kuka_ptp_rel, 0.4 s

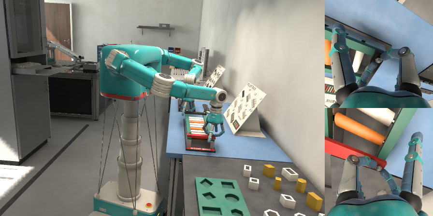R joints 69 36 -69 66 79 -82 46, 560 -211 76, 0 0 -100, 100 -7 0, 16, tips 0 -15 110, 84 0 118, 0 14 110, -84 0 118. L joints 67 47 -81 123 -110 81 -94, 334 152 75, 0 0 -100, -100 7 0, 15, tips 0 14 110, 86 0 117, 0 -14 110, -86 0 117. Torso joints 484. Base. Camera 697 -1468 559, -30 91 -27, 94 33 6

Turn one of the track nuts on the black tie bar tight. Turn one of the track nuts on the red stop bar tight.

R: PTP_REL {A1 0.50, A2 0.13, A3 -0.99, A4 -0.05, A5 0.85, A6 0.64, A7 -46.45}
R: GRIP(18.3)
R: SET_thumb({thumb_x 0.0, thumb_y -1.0, thumb_z 1.0})
R: SET_index({index_x 5.9, index_y 0.0, index_z -5.6})
R: SET_middle({middle_x 0.0, middle_y 0.4, middle_z 1.1})
R: SET_ring({ring_x -3.7, ring_y 0.0, ring_z -3.4})
L: PTP_REL {A1 -4.91, A2 -1.15, A3 5.51, A4 -0.25, A5 -1.69, A6 4.83, A7 44.90}
L: GRIP(18.5)
L: SET_thumb({thumb_x 0.0, thumb_y 0.9, thumb_z 1.0})
L: SET_index({index_x 8.5, index_y 0.0, index_z -6.3})
L: SET_middle({middle_x 0.0, middle_y -1.8, middle_z 1.2})
L: SET_ring({ring_x -9.1, ring_y 0.0, ring_z -7.1})
